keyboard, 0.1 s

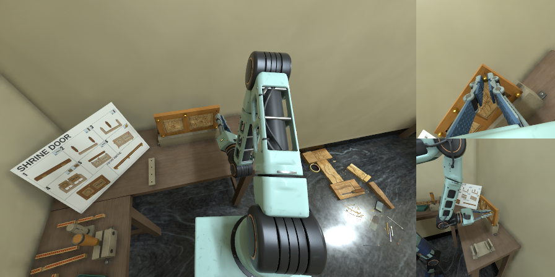R 57 589 561, -24 6 97, 75 64 15, 12. Base. Camera 795, 0 80 60, 100 0 0

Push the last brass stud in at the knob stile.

> a1 f1 w1 x12
